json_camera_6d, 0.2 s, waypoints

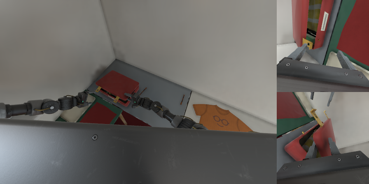R -106 36 799, -86 -29 42, -6 -76 -64, 36. L -392 48 778, 32 -12 94, -39 89 24, 100. Base. Head 3 61. Camera 862, 0 -48 -88
{"right": {"position": [-0.106, 0.036, 0.799], "rotation": [-0.509, 0.576, -0.640, -0.059, -0.765, -0.642], "gripper": 0.036}, "left": {"position": [-0.392, 0.048, 0.778], "rotation": [0.864, 0.440, -0.243, -0.385, 0.890, 0.243], "gripper": 0.100}, "base": [0.000, 0.000, 0.000], "head": [0.053, 1.066]}

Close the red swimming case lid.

{"right": {"position": [-0.107, 0.041, 0.804], "rotation": [-0.506, 0.601, -0.619, -0.079, -0.746, -0.661], "gripper": 0.036}, "left": {"position": [-0.392, 0.048, 0.778], "rotation": [0.864, 0.440, -0.243, -0.385, 0.890, 0.243], "gripper": 0.100}, "base": [0.000, 0.000, 0.000], "head": [0.054, 1.066]}
